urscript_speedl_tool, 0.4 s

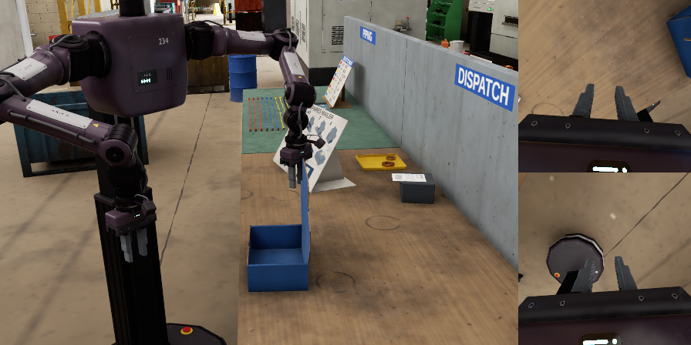R -319 608 1150, 0 100 0, -66 0 -75, 30. L 98 614 1611, 0 100 0, -65 0 -76, 31. Base. Camera 759, -1 34 94, 100 4 0

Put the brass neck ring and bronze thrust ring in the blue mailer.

speedl(in_tool([0.002, 0.000, 0.001, 0.00, 0.00, 0.00]), a=5) # right
rq_move(185) # right
speedl(in_tool([0.211, -0.131, -0.008, 0.00, 0.00, -0.01]), a=5) # left
rq_move(183) # left
set_base([0.000, 0.000, 0.000])
